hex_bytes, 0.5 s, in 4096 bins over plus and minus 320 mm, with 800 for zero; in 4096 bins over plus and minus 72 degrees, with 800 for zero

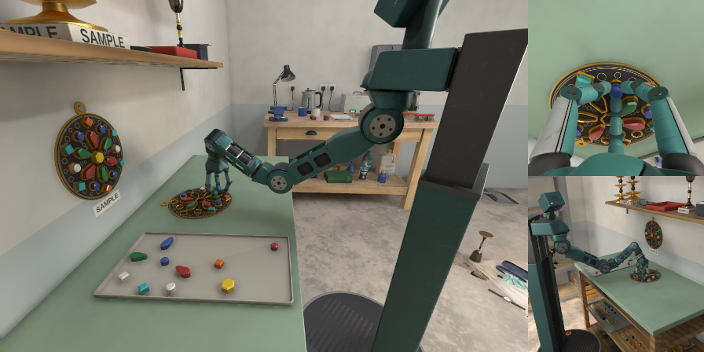R -189 454 887, 0 100 0, 28 0 -96, 17, tips 0 -17 152, 15 8 152, -15 8 152. Base. Camera 478, 0 40 92, 100 0 0

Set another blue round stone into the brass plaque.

7FC7FC8117FF7F47F2DBF8007DC80D83482081A7CB81F818800800800
